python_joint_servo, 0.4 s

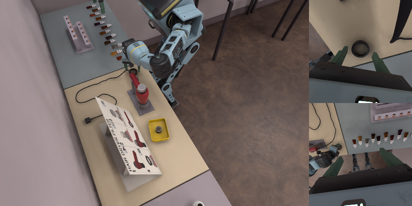R joints 155 26 -90 96 -55 102 -106, 422 -92 385, 0 0 -100, 0 -100 0, 110. L joints 122 40 -111 130 81 -74 141, 365 149 39, -1 -1 -100, 78 -63 0, 74. Torso joints 395. Base. Camera 748 1063 1165, -27 -46 -84, -85 52 -1
right.servo_j([2.699, 0.452, -1.573, 1.675, -0.956, 1.775, -1.853])
right.gripper.move(0.110)
left.servo_j([2.128, 0.697, -1.932, 2.262, 1.418, -1.288, 2.466])
left.gripper.move(0.074)
torso.move(0.395)
base.move(0.000, 0.000, 0.000)

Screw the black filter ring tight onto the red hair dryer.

right.servo_j([2.704, 0.451, -1.570, 1.672, -0.954, 1.779, -1.853])
left.servo_j([2.105, 0.682, -1.974, 2.243, 1.367, -1.251, 2.475])
torso.move(0.393)
